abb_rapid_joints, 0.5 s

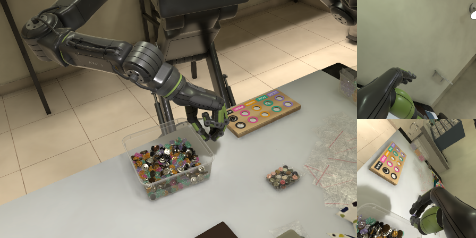R joints 65 48 -71 96 94 -53 -55, 515 -137 89, 28 5 -96, 4 100 6, 0, tips 15 38 124, 24 52 125, 6 54 124, -10 41 60, -22 40 54. L joints 38 39 -16 120 46 -44 89, 545 131 390, 38 -92 -12, -91 -35 -22, 96, tips 15 12 123, 21 -106 124, 4 -106 125, -13 -107 122, -28 -104 102. Torso joints 342. Camera 1066 -311 602, -77 15 -62, 26 96 -9
T_ROB_R: MoveAbsJ [65.1,48.4,-70.8,96.2,94.1,-52.9,-54.5], vmax, fine, tool0;
T_ROB_R: g_MoveTo 0.4;
T_ROB_R: Set_thumb [14.6,37.6,123.6];
T_ROB_R: Set_index [23.7,52.3,124.9];
T_ROB_R: Set_middle [5.7,53.7,124.5];
T_ROB_R: Set_ring [-9.7,40.9,60.3];
T_ROB_R: Set_little [-21.7,40.3,54.2];
T_ROB_L: MoveAbsJ [38.3,38.5,-15.8,119.8,46.2,-44.1,88.7], vmax, fine, tool0;
T_ROB_L: g_MoveTo 96.0;
T_ROB_L: Set_thumb [15.0,12.0,123.1];
T_ROB_L: Set_index [21.1,-105.6,124.2];
T_ROB_L: Set_middle [4.0,-106.2,125.3];
T_ROB_L: Set_ring [-12.6,-106.9,121.5];
T_ROB_L: Set_little [-28.1,-104.4,102.2];
Set_torso [342.2];

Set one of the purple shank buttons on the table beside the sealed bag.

T_ROB_R: MoveAbsJ [70.5,18.8,-74.6,59.5,105.1,-79.9,-85.0], vmax, fine, tool0;
T_ROB_R: g_MoveTo 0.0;
T_ROB_R: Set_thumb [15.2,40.6,122.7];
T_ROB_R: Set_index [23.3,50.6,124.3];
T_ROB_R: Set_middle [6.5,52.6,123.9];
T_ROB_R: Set_ring [-9.8,40.9,60.4];
T_ROB_R: Set_little [-21.5,40.4,54.2];
T_ROB_L: MoveAbsJ [38.3,38.6,-15.7,120.0,46.3,-44.2,88.7], vmax, fine, tool0;
